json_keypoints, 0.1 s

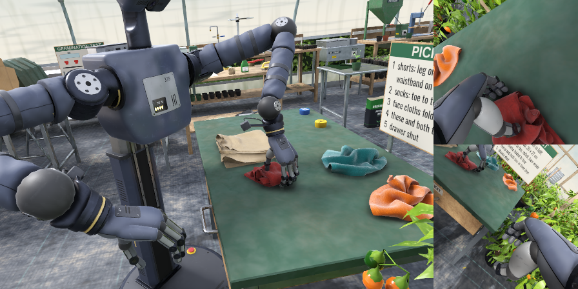R 433 -351 939, 8 12 -99, 55 82 14, 48, tips 15 16 124, 21 79 126, 4 78 125, -13 79 122, -28 81 109. L 417 161 850, -27 12 -96, -88 37 29, 68, tips 15 -5 125, 21 -88 126, 4 -88 125, -13 -89 121, -27 -90 109. Base. Camera 794 -590 1317, -58 72 -38, 80 60 -9
{"right": {"points": [424.0, -364.8, 1057.7, 414.3, -378.8, 934.1, 451.8, -323.0, 943.6], "thumb": [14.8, 15.6, 124.2], "index": [21.4, 78.6, 125.7], "middle": [3.7, 78.4, 125.2], "ring": [-12.5, 78.9, 121.7], "little": [-27.5, 80.8, 109.1]}, "left": {"points": [449.4, 146.7, 964.5, 378.1, 177.0, 862.8, 455.9, 144.2, 836.9], "thumb": [15.2, -4.9, 124.5], "index": [20.8, -88.1, 125.6], "middle": [3.8, -88.2, 125.2], "ring": [-12.8, -88.8, 121.5], "little": [-27.1, -90.1, 108.9]}, "base": [0.0, 0.0, 0.000]}

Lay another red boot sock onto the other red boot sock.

{"right": {"points": [423.7, -365.0, 1057.9, 414.1, -378.9, 934.3, 451.6, -323.1, 943.8], "thumb": [14.9, 15.6, 124.2], "index": [21.4, 78.5, 125.8], "middle": [3.7, 78.5, 125.2], "ring": [-12.5, 79.1, 121.7], "little": [-27.5, 80.9, 109.0]}, "left": {"points": [448.9, 147.2, 960.6, 377.9, 177.2, 858.7, 455.8, 144.5, 833.0], "thumb": [15.2, -5.1, 124.5], "index": [20.8, -88.3, 125.6], "middle": [3.8, -88.6, 125.2], "ring": [-12.8, -89.0, 121.5], "little": [-27.1, -89.7, 109.4]}}
